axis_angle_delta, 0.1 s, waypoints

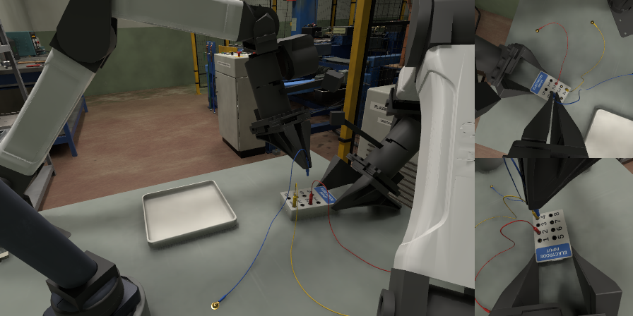R 359 -170 23, -43 50 -75, 77 64 -2, 60. L 327 -131 98, -14 -37 -92, -85 52 -9, 5. Camera -100 -234 313, 79 44 -43, 47 -88 -4

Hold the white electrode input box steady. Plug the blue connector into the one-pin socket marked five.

right position: 0.0 0.0 0.1; rotation: 0.08 0.81 0.58 0.6; gripper: 5.0
left position: 0.1 0.1 -0.1; rotation: 0.71 -0.68 0.20 0.3; gripper: 0.0
